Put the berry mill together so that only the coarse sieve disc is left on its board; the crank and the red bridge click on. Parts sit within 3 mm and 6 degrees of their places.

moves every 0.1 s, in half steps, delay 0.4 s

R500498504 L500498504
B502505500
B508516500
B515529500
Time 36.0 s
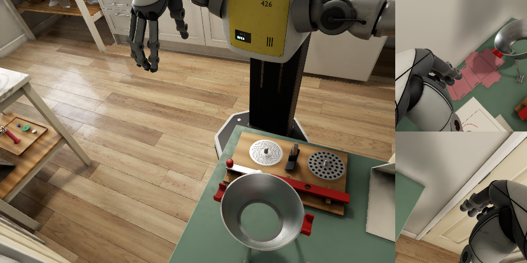C549 R473569367500600500443500418103t509490633i525612635m507613635r489613631e427541447 L587584323500600500557500582104t509510633i525388635m506387635r489387631e660592377

B520538500
B520540501
B517533501
B510520500
hold
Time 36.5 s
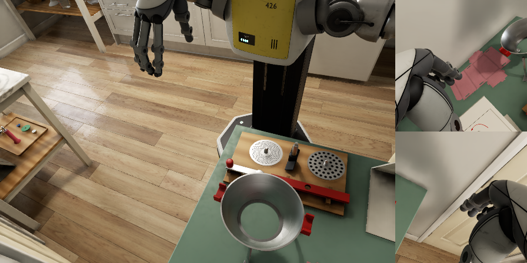C549 R478569356500600500443500418103t509490633i525612635m507613635r489613631e433541436 L593584313500600500557500582104t509510633i525388635m506387635r489387631e666592366

hold
R496498508
hold
hold
hold
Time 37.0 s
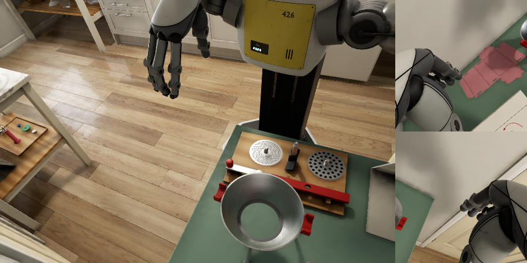C549 R483568348500600500443500418103t509490633i525612635m507613635r489613631e437541427 L598584304500600500557500582104t509510633i525388635m506387635r489387631e671591357

hold
hold
hold
hold
hold
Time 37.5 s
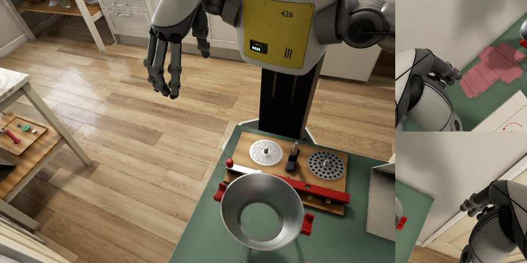C549 R484569346500600500443500418103t509490633i525612635m507613635r489613631e438541426 L599585303500600501557500582104t509510633i525388635m506387635r489387631e671592357

Rr500491501
Rr499460495
Ri501500500r500435467
Rr500447446
Rr502476454
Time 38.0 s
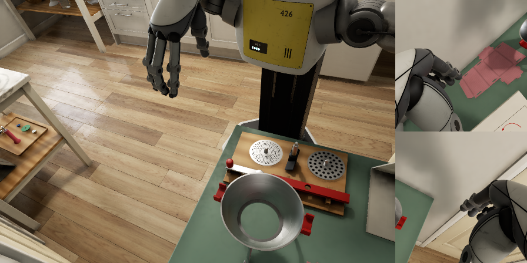C549 R484569347500600500443500418103t509490633i525612635m507613635r489611632e438541427 L598585303500600500557500582104t509510633i525388635m506387635r489387631e671592357

Rr501496477
Rr501499493
Rr500501495
R504506506t501505501i500496501m500497500
R512518510500498500500t501509501i500493501m500493500
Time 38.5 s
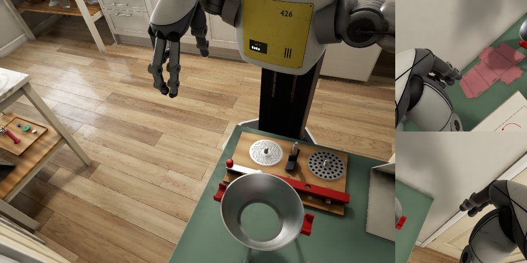C549 R484569347500600500443500418103t509490633i526612635m507613635r489543578e438541427 L598585304500600500557500582104t509510633i525388635m506387635r489387631e671592357

R522534514500496500500t502511500i500490500m500490500
R530550518500496500500t502510500i500490499m500490500
R536562521500496500500t502509500i500491499m500490500
R540568521500496500500t502509500i500491500m500490500
R542570521500494500500t502510500i500490500m500489500
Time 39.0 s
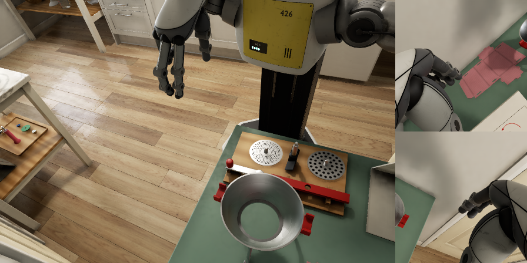C549 R486573348500600500444500417089t510499634i526604636m506606635r489544572e437542426 L598585304500600500557500582104t509510633i525388635m506387635r489387631e671592357

R544572523500494498500t502511500i500490500m500489500
R544572523500494498500t502510500i500490500m500489500
R544570523500494500500t502509500i500490500m500490500
R544570523500494500500t501509500i500489500m500490500
R542570523500494500500t500501500i500499500m500498500
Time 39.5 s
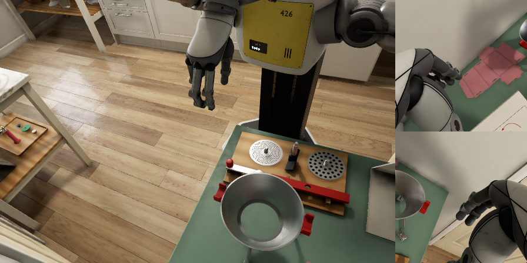C549 R497591353500600500448500415057t513515634i526587635m506588635r489544572e437549421 L598585304500600500557500582104t509510633i525388635m506387635r489387631e671592357

R542572523t501514497i499493499m500492498r500500498
R542572523500496498500t500500501i500497500m500497500r500499500
R542572523500494500500t500501500m500497500
R542570521500494500500t500507498i500496499m500496499r500500499
R542572521500496500500t502524493i499489497m500489496r500500497
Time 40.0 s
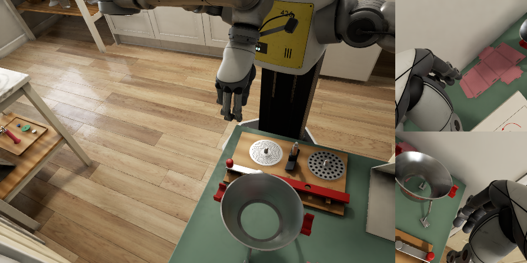C549 R509611358500600500452500412033t515527633i525576635m506576635r489544571e441556414 L598584304500600500557500582104t509510633i525388635m506387635r489387631e671592357

R540574521500496500500t499499500i500501500m500501500r500501500
R536572519t498490503m500505502r500500502
R532564518500498498500
R526552516500498498500
R518538512
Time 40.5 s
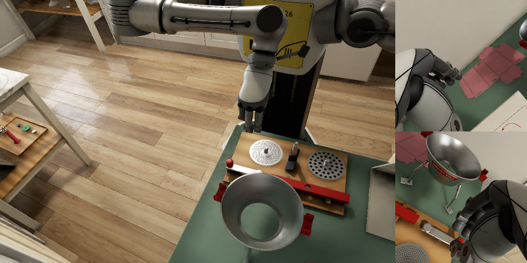C549 R521632364499600500456500410008t517542630i525567634m506567633r489543569e449565404 L598585304500600500557500582104t509510633i525388635m506387635r489387631e671592357

R510522508
hold
R500500504
hold
hold
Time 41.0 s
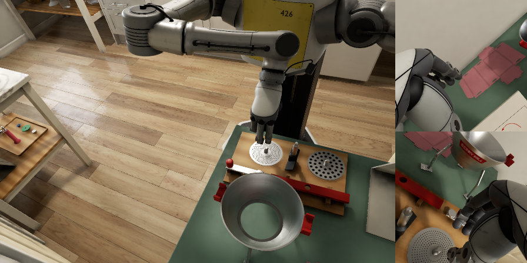C549 R527644366500600500457500410028t515529634i526573635m506573635r489543571e454572399 L598585304500600500557500582104t509510633i525388635m506387635r489387631e671592357

hold
hold
R498496504
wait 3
R500514502
R500532500t500503500m500499500e506532492
R500544500t501504500i500497500m500496500
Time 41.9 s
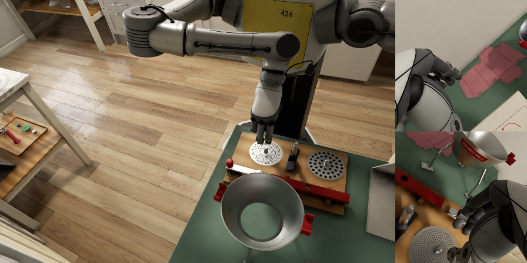C549 R527645367500600500457500410028t515529634i526573635m506573635r489543571e454573399 L598585304500600500557500582104t509510633i525388635m506387635r489387631e671592357

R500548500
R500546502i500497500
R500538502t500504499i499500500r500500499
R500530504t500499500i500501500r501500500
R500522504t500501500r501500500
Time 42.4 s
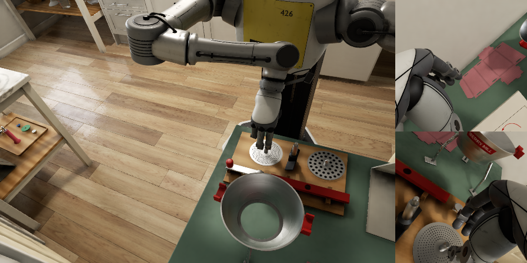C549 R527653366500600500457500410022t516532634i526571635m506570635r489543571e455580397 L598585303500600500557500582104t509510633i525388635m506387635r489387631e671592357

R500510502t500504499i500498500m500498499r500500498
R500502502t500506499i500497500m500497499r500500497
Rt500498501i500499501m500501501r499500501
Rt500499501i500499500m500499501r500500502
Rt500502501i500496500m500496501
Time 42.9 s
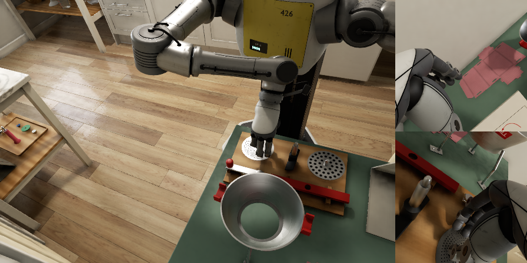C549 R527661366500600500457500410018t516535634i525570635m506568635r490543571e456584396 L598585304500600500557500582104t509510633i525388635m506387635r489387631e671592357

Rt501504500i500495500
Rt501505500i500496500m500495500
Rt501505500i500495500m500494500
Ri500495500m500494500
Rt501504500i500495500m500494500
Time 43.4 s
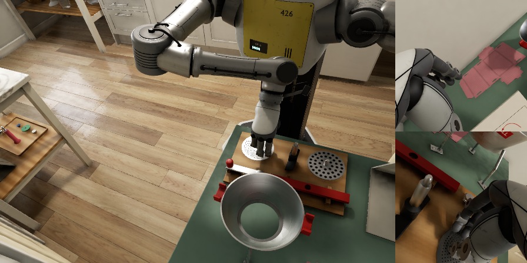C549 R527661366500600500457500410012t516537634i525566635m506565636r490543571e456584396 L598585304500600500557500582104t509510633i525388635m506387635r489387631e671592357

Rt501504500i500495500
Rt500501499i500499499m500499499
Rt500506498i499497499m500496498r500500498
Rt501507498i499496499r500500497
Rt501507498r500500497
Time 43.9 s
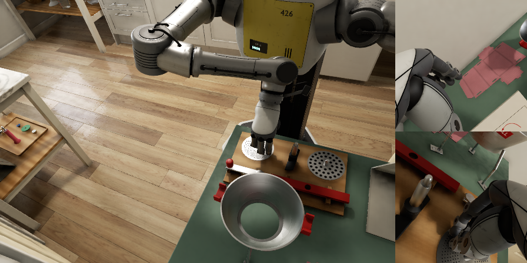C549 R527661366500600500457500410000t517544634i525559636m506556636r490543571e456584396 L598585304500600500557500582104t509510633i525388635m506387635r489387631e671592357

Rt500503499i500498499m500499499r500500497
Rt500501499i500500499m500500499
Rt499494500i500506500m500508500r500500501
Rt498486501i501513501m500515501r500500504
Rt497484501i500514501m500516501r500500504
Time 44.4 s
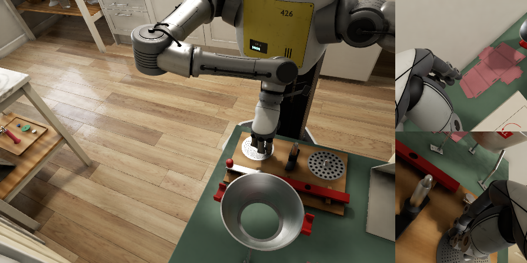C549 R527661366500600500457500410000t518546634i525557635m507554635r490543568e456584396 L598585304500600500557500582104t509510633i525388635m506387635r489387631e671592357

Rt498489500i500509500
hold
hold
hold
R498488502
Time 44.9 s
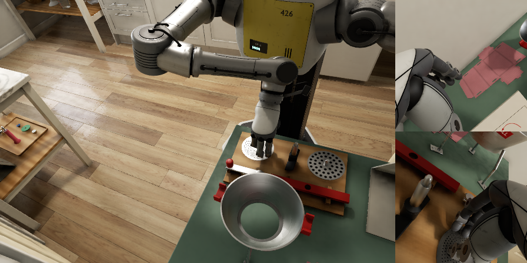C549 R527661366500600500457500410025t515530635i526571636m507571635r490543571e456584396 L598585304500600500557500582104t509510633i525388635m506387635r489387631e671592357

R498468502
R500452504
R500442504500500502500
R500442502
R498450502
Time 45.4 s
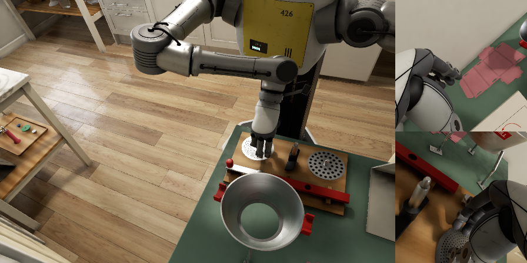C549 R527658366500600500457500410027t515529634i526572636m507572635r490543571e455582397 L598585303500600500557500582104t509510633i525388635m506387635r489387631e671592357

R498466502
R500484502
hold
hold
hold
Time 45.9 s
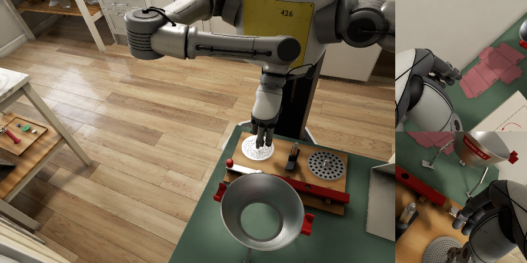C549 R527646366499600500457500410027t515529634i526572636m507572635r490543571e455574398 L598585304500600500557500582104t509510633i525388635m506387635r489387631e671592357

R484502518
R470508530t500502500i500498500m500498500
R470526528i500499500m500499500
R482546520500498498500t500506499i500497499m500497499r500500499e480538504
R492556510t500502500i500498500m500498500r500500501e490546498
R496554504t500502500i500498500m500498500r499500500
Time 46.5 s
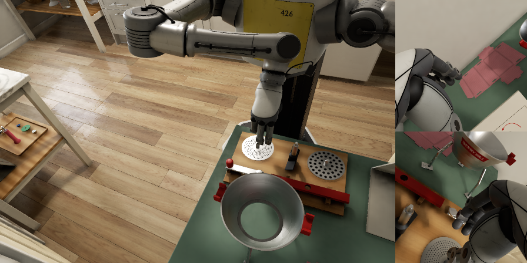C549 R526645367499600500457500410027t515529634i526572636m507572635r490543571e454573399 L599585303500600500557500582104t509510633i525388635m506387635r489387631e671592357

R498544502t500499500i500500501r500500501
R500530504
R500514504
R500504502
Ri500499499
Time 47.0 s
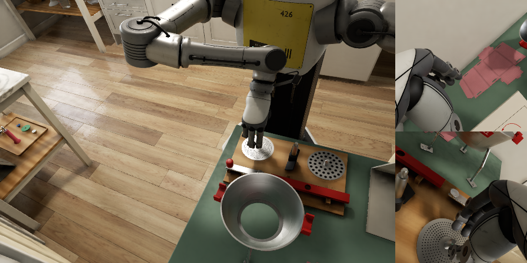C549 R522658371500600500458500409020t516533634i526569635m507569635r489543571e450583400 L598585303500600500557500582104t509510633i525388635m506387635r489387631e671592357

Rt500502500i500494499m500497500
Rt500503501i500494500m500495500
Rm500495500
Rt501504500i500495500m500495500
Rt501506500i500494500m500495500
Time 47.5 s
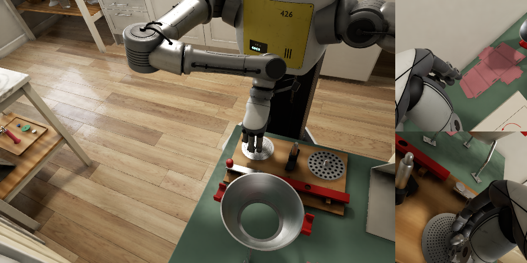C549 R522661371500600500458500409020t516532634i526568635m507569635r490543572e450584399 L598585304500600500557500582104t509510633i525388635m506387635r489387631e671592357

Ri500494500m500495500
Rt501505500i500494500m500495500
Rt500504499i499498499m500499499r500500499
Rt501508497i499497498m500497498r500500497
Rt501508497i499498498
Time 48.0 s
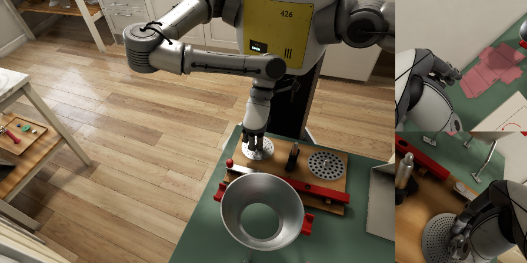C549 R522661371500600500458500409006t516538635i526559636m507561636r490543572e450584399 L598585304500600500557500582104t509510633i525388635m506387635r489387631e671592357

R500498504t501508498i499496499m500494498r500500497
Rt500506499m500495498r500500497
Rt500506499r500500497
Rr500501498
Rr500501498
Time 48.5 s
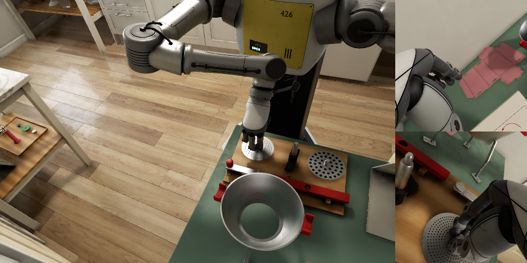C549 R522661371500600500458500409003t517540634i526558635m507560636r490543569e450584399 L598585304500600500557500582104t509510633i525388635m506387635r489387631e671592357

R500490502
R500478502
R500460502
R500444502
R498424502
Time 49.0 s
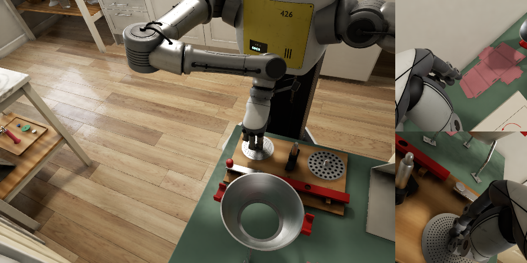C549 R522661372500600500458500409003t517539635i526557636m507560636r490544565e450584399 L598585304500600500557500582104t509510633i525388635m506387635r489387631e671592357

R498404502t501508497m499495498r500501500
R500390498t501509497r500501499
R500388490t501509497
R496398472t501509498r499501498e494452520
R491414444t501508498m500494498
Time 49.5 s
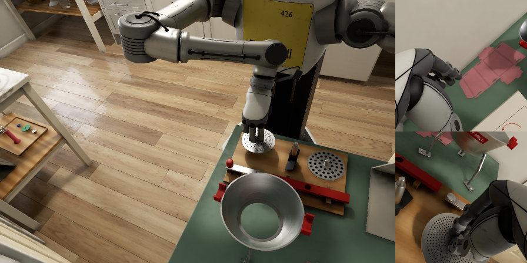C549 R522646371500600500458500409003t517539635i526557636m507560636r490544564e449572402 L598585303500600500557500582104t509510633i525388635m506387635r489387631e671592357

R487438418t500508497
R485464402t500508497m500494497
R485484394498502500500
R485496392
R485500392t500509498
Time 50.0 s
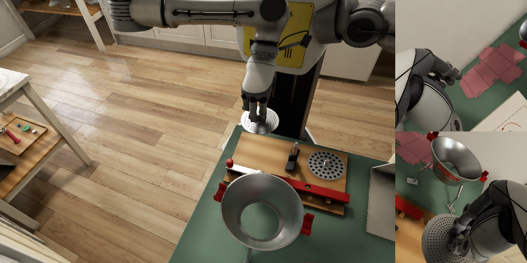C549 R520620362500600500458500409002t517540635i526557636m507559636r489546562e448560407 L598584304500600500557500582104t509510633i525388635m506387635r489387631e671592357

R483500392t500509498
R483502392t500509498
R482502392t500509498
R485518402t500509497
R489548420t500509497
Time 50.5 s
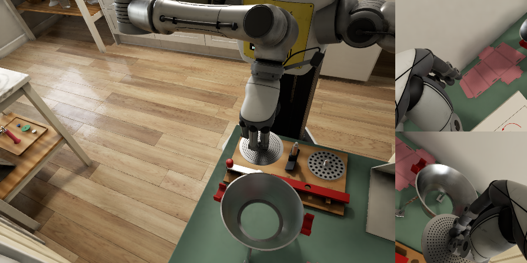C549 R517617336500600501457501410002t517539634i526557636m507559636r489546562e452562403 L598585303500600500557500582104t509510633i525388635m506387635r489387631e671592357

R493572448t500508497
R496578478t500508497
R498568498t500508498
R500552504t500509498
R502532504t500509498
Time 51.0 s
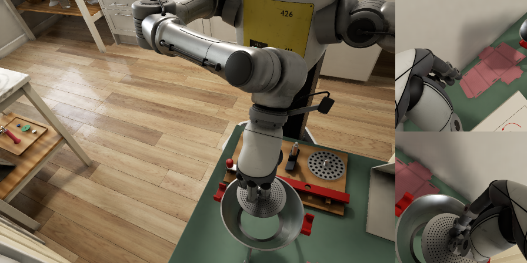C549 R513624307500600501457501410002t517540635i526557636m507559636r489546562e464572394 L598585303500600500557500582104t509510633i525388635m506387635r489387631e671592357

Rt500509497
R500502504t500509497
Rt500508497
Rt500508498
R498500504t500508498e504510496
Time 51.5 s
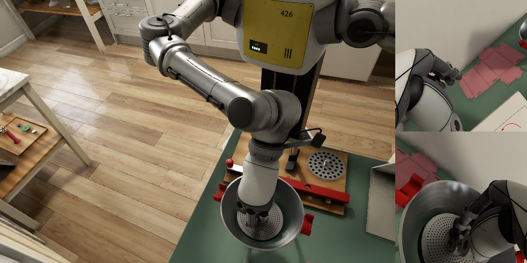C549 R513638305500600500457500410002t517539635i526557636m507559636r489546562e464578393 L598584304500600500557500582104t509510633i525388635m506387635r489387631e671592357

R498506504t500509498e502518496
R500510504t500509497e504514496
R500512504t500509497
R500508504t500504499i500498500m500497499
Rt500500501i500499500m500499500
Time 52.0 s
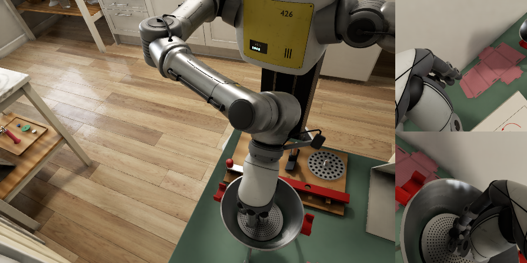C549 R512638306500600500457500410002t517539635i526557636m507559636r489546562e463580393 L598585304500600500557500582104t509510633i525388635m506387635r489387631e671592357

Rt500499500i500501500m500501500
hold
R500500502t500499499i500502499m500501499
Rm500501500
Rt499495500i500506500m500505500
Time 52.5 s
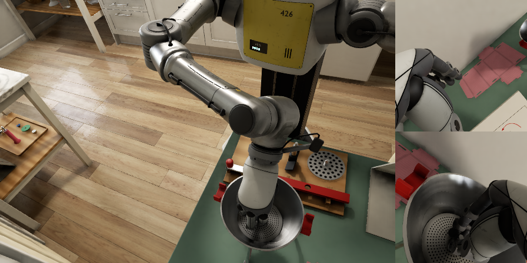C549 R512641306500600500457500410004t516538636i526557636m507560636r489546562e463580393 L598585304500600500557500582104t509510633i525388635m506387635r489387631e671592357

Rt499494500i499510500m500508500r500498504
Rt499496500i500507500m500506500r501498507
Rt500500499m500502500r501498507
hold
Rr500500502
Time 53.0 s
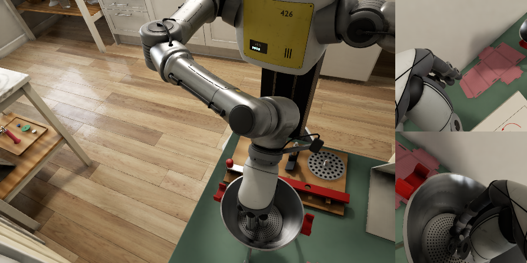C549 R512641305500600500457500410012t516534635i526562636m507564636r489546562e464581393 L598585304500600500557500582104t509510633i525388635m506387635r489387631e671592357

Rt500501500
Rr500500501
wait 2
R500480504t499496500i500504500m500504500
R500460504t499494500i500506500m500506500
R498438504
R500420504
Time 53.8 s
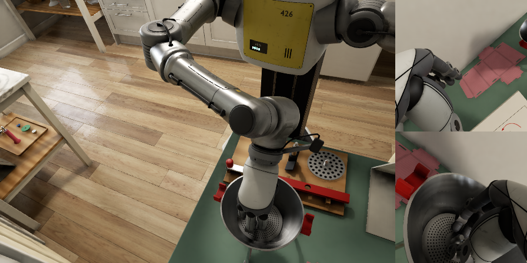C549 R512641305500600500457500410017t516534634i526567635m507568636r490543571e464581393 L598585304500600500557500582104t509510633i525388635m506387635r489387631e671592357

R508408516
R518408534
R535436562
R549468583
R557488593e500482506
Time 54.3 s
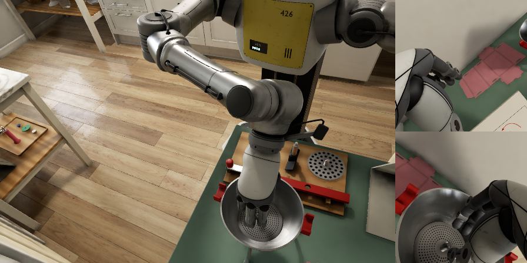C549 R513627306500600500457500410029t515528634i526573635m507574636r490543571e464571395 L598585304500600500557500582104t509510633i525388635m506387635r489387631e671592357

R557494595e506486502
R559498595e512486500
R559498597e520484498
R559500597e526484496
R557508595e530490492
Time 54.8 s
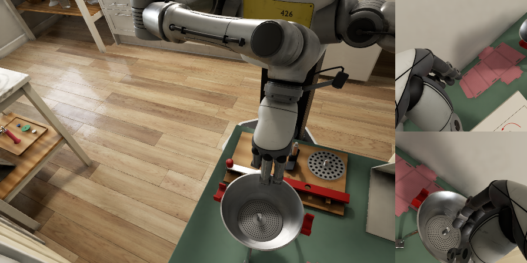C549 R524615325500600499457499410029t515528634i526573635m507574636r490543571e462562398 L598585304500600500557500582104t509510633i525388635m506387635r489387631e671592357

R551530587
R545556573e538502485
R529580548e536508485
R514588524e526526484
R504574512502500500500
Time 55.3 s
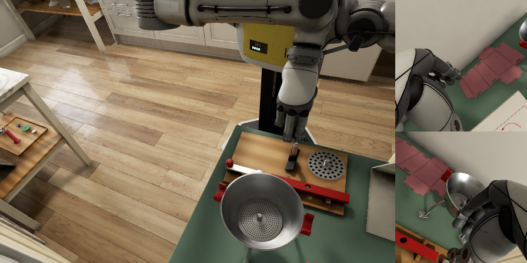C549 R540616349500600499457499410029t515528634i526573635m507574636r490543571e468558397 L598584304500600500557500582104t509510633i525388635m506387635r489387631e671592357

R500552506
R498526504
hold
hold
hold
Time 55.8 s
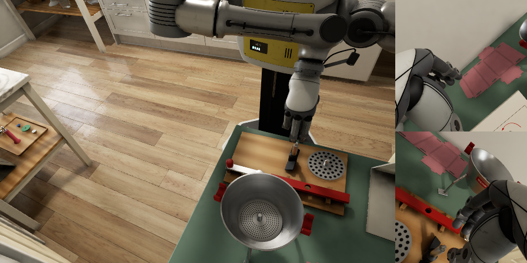C549 R545636358500600500457500410029t515528634i526573635m507574636r490543571e473563393 L598585303500600500557500582104t509510633i525388635m506387635r489387631e671591357

R500520500
R500542500t500502500i500498500m500497500
R500554502i499499500m500498499
R498554502t500507499i499497499m500496499r500500498
R498546502t500502500i500498500m500498500r500500501
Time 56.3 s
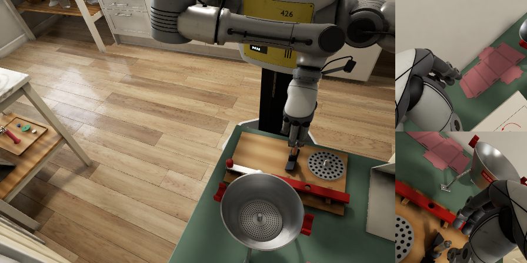C549 R545638358500600500457500410029t515528634i526573635m507574636r490543571e474565393 L598584304500600500557500582104t509510633i525388635m506387635r489387631e671592357

R500532502t500502500m500499500r500500501
R500516504t500498500i500501500
Rt500499500i500499500
hold
Ri500499500m500499500
